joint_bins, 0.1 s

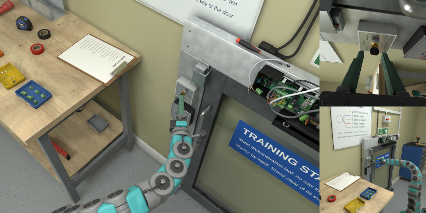R joints 59 4 17 21 -119 -18 -10, 445 -496 975, 99 -14 0, 0 -3 -100, 38. Torso joints 205. Camera -245 -322 1838, 61 -8 -79, -9 -100 4

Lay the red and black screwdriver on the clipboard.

135 127 127 127 124 127 128 209 128
